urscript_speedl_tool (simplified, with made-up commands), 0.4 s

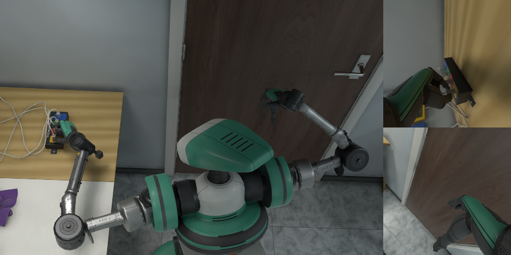R 393 1520 1076, 0 100 -1, -25 1 97, 96, tips 15 -12 123, 21 106 124, 4 106 125, -13 107 122, -28 104 102. L -428 1662 1009, -78 62 4, -4 2 -100, 0, tips 14 -37 124, 15 -61 126, 7 -45 63, -10 -43 56, -22 -41 51. Base. Camera 2500, 5 84 54, 100 -6 0

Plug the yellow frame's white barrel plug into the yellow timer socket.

right: speedl(in_tool([0.000, 0.000, 0.000, 0.00, 0.00, 0.00]), a=5)
right: rq_move(0)
right: set_thumb([0.000, 0.000, 0.000])
right: set_index([0.000, 0.000, 0.000])
right: set_middle([0.000, 0.000, 0.000])
right: set_ring([0.000, 0.000, 0.000])
right: set_little([0.000, 0.000, 0.000])
left: speedl(in_tool([0.008, -0.003, -0.068, 0.00, 0.00, 0.00]), a=5)
left: rq_move(226)
left: set_thumb([0.001, 0.024, 0.001])
left: set_index([0.000, -0.022, 0.001])
left: set_middle([0.000, 0.003, 0.008])
left: set_ring([0.000, 0.006, 0.005])
left: set_little([0.000, 0.000, 0.002])
set_base([0.000, 0.000, 0.000])
